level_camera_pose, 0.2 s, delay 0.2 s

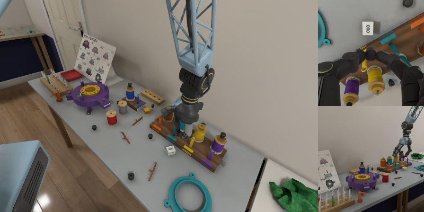R 129 499 456, -2 100 6, -29 -6 96, 17, tips 0 -22 175, 30 101 174, 0 19 177, -30 94 176. Base. Camera 645, 5 63 78, 100 -8 0
R532625364498600506471494596017t500500500i500500500m500500500r500500500 B500500500

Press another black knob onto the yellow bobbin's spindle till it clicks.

R554617375500600507481493598003t500506498i500494502m500490496r500501500
